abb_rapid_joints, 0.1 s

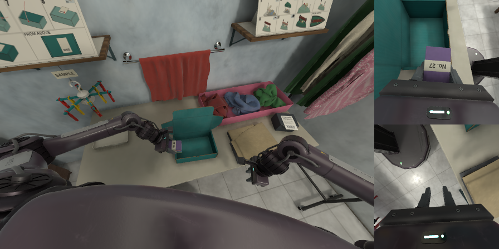R joints 37 68 -65 123 -78 -28 49, 314 -257 126, 0 1 -100, 100 -3 0, 30. L joints 33 60 -60 110 -54 -9 42, 397 135 124, 9 -51 -86, -98 -19 1, 51. Torso joints 801. Base. Head 10 55. Camera 126 12 762, 56 10 -82, 17 -99 0
T_ROB_R: MoveAbsJ [37.2,67.6,-64.7,122.5,-77.9,-28.2,49.4], vmax, fine, tool0;
T_ROB_R: g_MoveTo 30.3;
T_ROB_L: MoveAbsJ [33.0,59.6,-60.1,109.9,-53.8,-9.2,41.9], vmax, fine, tool0;
T_ROB_L: g_MoveTo 51.0;
Set_torso [801.5];
Set_base [0.0,0.0,0.0];
Set_head [9.9,55.0];

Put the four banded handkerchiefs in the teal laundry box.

T_ROB_R: MoveAbsJ [37.2,67.5,-64.7,122.5,-77.9,-28.2,49.4], vmax, fine, tool0;
T_ROB_L: MoveAbsJ [33.0,59.6,-60.1,109.8,-53.8,-9.1,41.9], vmax, fine, tool0;
T_ROB_L: g_MoveTo 41.8;
Set_base [2.0,-8.9,0.4];
Set_head [9.8,55.0];
